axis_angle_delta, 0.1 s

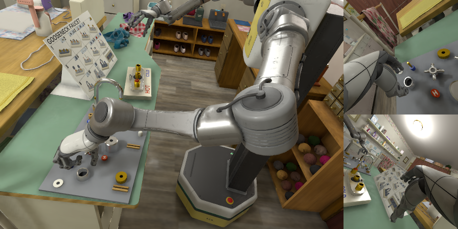R 698 -208 1031, 27 55 -79, 35 71 62, 104, tips 9 -10 133, 25 112 135, 6 113 135, -11 113 131. L 565 617 919, 0 0 -100, -91 -42 0, 53, tips 13 -16 134, 26 -85 136, 7 -85 135, -11 -43 71. Base. Camera 266 935 1479, 11 -75 -66, -96 -25 12

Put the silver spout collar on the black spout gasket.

right position: 0.0 0.0 0.0; rotation: 0.99 0.09 -0.06 0.1; thumb: 0.0 0.0 0.0; index: 0.0 0.0 0.0; middle: 0.0 0.0 0.0; ring: 0.0 0.0 0.0
left position: 0.0 0.0 -0.5; gripper: 5.3; thumb: 0.0 0.0 0.0; index: 0.0 0.0 0.0; ring: 0.0 0.0 0.0
base: 0.0 0.0 0.0
